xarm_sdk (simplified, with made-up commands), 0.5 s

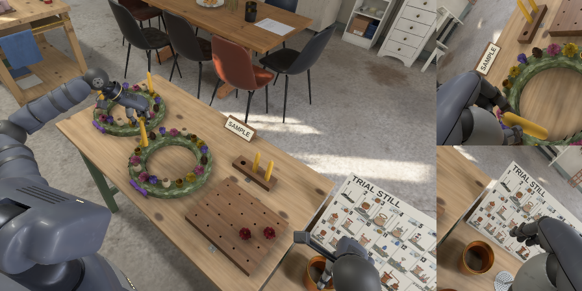R 469 -363 216, 0 0 -100, 100 0 0, 96, tips 15 -12 123, 21 106 124, 4 106 125, -13 107 122, -28 104 102. L 492 392 180, 1 0 -100, -78 63 -1, 5, tips 15 -33 124, 15 -61 125, 7 -45 63, -10 -43 56, -22 -42 51. Base. Camera 104 -287 869, 53 42 -73, 65 -76 4
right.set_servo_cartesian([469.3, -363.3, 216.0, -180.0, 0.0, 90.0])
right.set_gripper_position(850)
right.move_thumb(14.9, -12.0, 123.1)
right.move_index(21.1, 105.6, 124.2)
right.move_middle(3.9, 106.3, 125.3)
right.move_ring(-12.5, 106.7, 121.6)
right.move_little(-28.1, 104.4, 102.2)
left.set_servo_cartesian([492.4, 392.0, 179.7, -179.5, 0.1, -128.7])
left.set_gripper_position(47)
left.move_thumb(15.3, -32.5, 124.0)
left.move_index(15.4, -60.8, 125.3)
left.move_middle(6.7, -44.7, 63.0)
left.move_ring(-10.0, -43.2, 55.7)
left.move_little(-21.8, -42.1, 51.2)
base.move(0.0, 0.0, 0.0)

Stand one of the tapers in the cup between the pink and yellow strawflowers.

right.set_servo_cartesian([469.3, -363.4, 215.9, -180.0, 0.0, 90.0])
left.set_servo_cartesian([466.5, 426.1, 173.9, -179.9, 0.0, -128.8])
left.set_gripper_position(0)
left.move_thumb(16.1, -40.8, 122.1)
left.move_index(16.4, -52.0, 122.6)
left.move_middle(6.6, -44.2, 63.6)
left.move_ring(-10.3, -42.6, 55.8)
left.move_little(-21.3, -41.7, 51.6)
base.move(0.1, 0.0, 0.0)
